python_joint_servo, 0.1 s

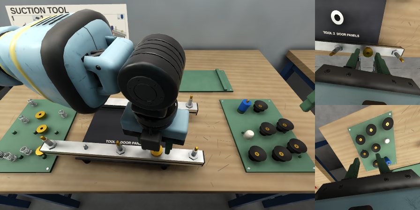R joints 126 74 -79 116 -79 106 -131, 419 -381 1017, 0 0 -100, 9 100 0, 46. L joints 124 15 -85 119 98 -93 93, 346 3 963, 0 0 -100, -20 -98 0, 44. Torso joints 384. Base. Head 0 50. Camera 200 0 1283, 65 0 -76, 0 -100 0
right.servo_j([2.202, 1.293, -1.371, 2.027, -1.386, 1.843, -2.289])
right.gripper.move(0.046)
left.servo_j([2.172, 0.257, -1.484, 2.078, 1.712, -1.618, 1.626])
left.gripper.move(0.044)
torso.move(0.384)
base.move(0.000, 0.000, 0.000)
head.move(-0.001, 0.869)

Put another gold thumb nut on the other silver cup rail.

right.servo_j([2.202, 1.292, -1.371, 2.027, -1.386, 1.844, -2.287])
left.servo_j([2.208, 0.335, -1.443, 2.094, 1.770, -1.651, 1.695])
left.gripper.move(0.047)
